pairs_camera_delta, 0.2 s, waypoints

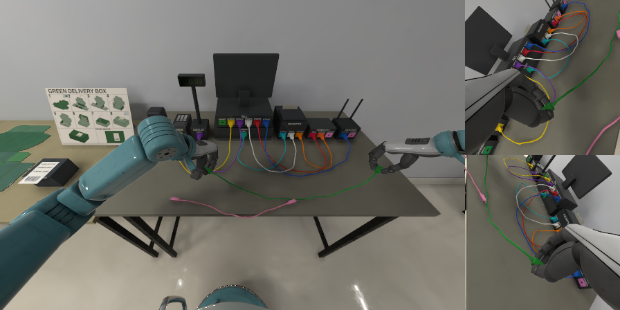R 475 42 500, 2 68 73, -66 -54 52, 11, tips 15 34 124, 21 59 125, 4 60 125. L -78 45 501, -3 68 73, -53 61 -59, 11, tips 15 -34 124, 20 -59 125, 4 -60 124. Base. Head 0 46. Camera 520, 0 -70 -72

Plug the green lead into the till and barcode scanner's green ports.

R: position x=-5 y=-3 z=-3 rotation rx=+0.0 ry=-2.3 rz=-2.5 grip=-11 thumb thumb_x=+1 thumb_y=+19 thumb_z=-7 index index_x=-1 index_y=-13 index_z=-5 middle middle_x=+0 middle_y=-7 middle_z=-3 | L: position x=+6 y=-8 z=-5 rotation rx=+0.0 ry=+2.6 rz=+2.8 grip=-11 thumb thumb_x=+2 thumb_y=-18 thumb_z=-7 index index_x=+0 index_y=+14 index_z=-5 middle middle_x=+0 middle_y=+6 middle_z=-3 | base forward=+0 left=+0 turn_left=+0.0 | head pan=+0.1 tilt=+0.0
